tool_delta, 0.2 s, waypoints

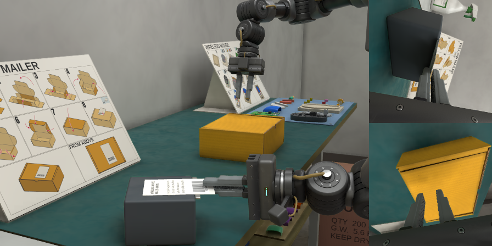R 188 222 1505, -14 94 -31, 91 0 -40, 22. L 46 293 831, -96 7 28, -7 -100 0, 4. Base. Camera 379, 0 20 98, 100 1 0

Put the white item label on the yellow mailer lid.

R500500499 L498509495500500500496 B500500500
